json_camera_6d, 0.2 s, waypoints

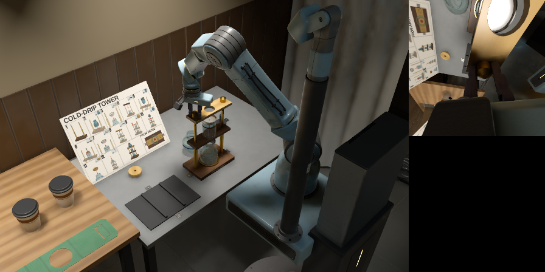R -47 -91 1660, 0 77 64, 94 21 -25, 24. Base. Camera 1285, 0 -78 -63
{"arm": {"position": [-0.047, -0.091, 1.660], "rotation": [0.329, -0.600, 0.729, 0.944, 0.212, -0.252], "gripper": 0.024}, "base": [0.000, 0.000, 0.000]}

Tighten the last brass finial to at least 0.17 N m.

{"arm": {"position": [-0.046, -0.093, 1.661], "rotation": [0.687, -0.453, 0.568, 0.727, 0.440, -0.527], "gripper": 0.000}, "base": [0.000, -0.001, 0.000]}
